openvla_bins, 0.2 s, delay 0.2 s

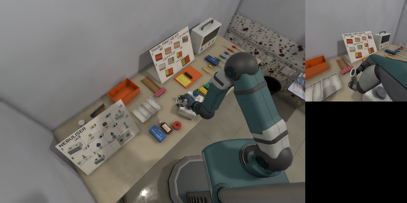R 162 6 1048, -66 26 70, 20 -85 50, 10, tips 15 30 124, 15 65 125, 7 45 63. Base. Camera 1904, 1 -50 -87

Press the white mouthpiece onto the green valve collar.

157 103 129 128 138 145 0 128 128 128 128 128 128 128 128 128 128 128 128
